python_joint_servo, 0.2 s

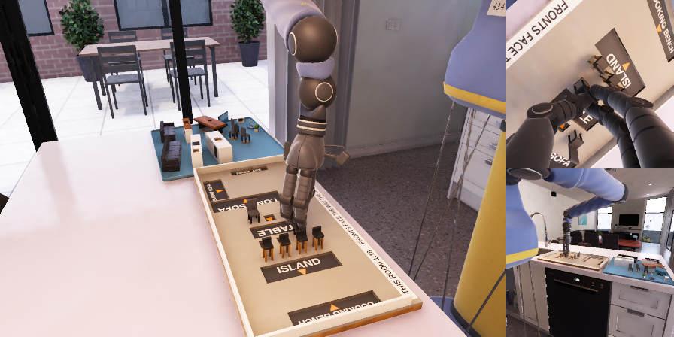R joints 91 20 -106 107 -64 -15 128, 722 75 71, 21 17 -96, 66 70 27, 0, tips 0 -8 177, 15 9 178, -15 4 177. Torso joints 847. Base. Camera 992 677 515, -25 -86 -45, -96 29 -3
arm.servo_j([1.590, 0.347, -1.845, 1.869, -1.122, -0.264, 2.242])
arm.gripper.move(0.000)
arm.move_thumb(0.000, -0.008, 0.177)
arm.move_index(0.015, 0.009, 0.178)
arm.move_middle(-0.015, 0.004, 0.177)
torso.move(0.847)
base.move(0.000, 0.000, 0.000)

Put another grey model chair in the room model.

arm.servo_j([1.604, 0.295, -1.870, 1.881, -1.174, -0.331, 2.301])
arm.move_thumb(0.000, -0.003, 0.175)
arm.move_index(0.015, 0.001, 0.175)
arm.move_middle(-0.015, 0.001, 0.176)
base.move(0.000, 0.000, -0.001)
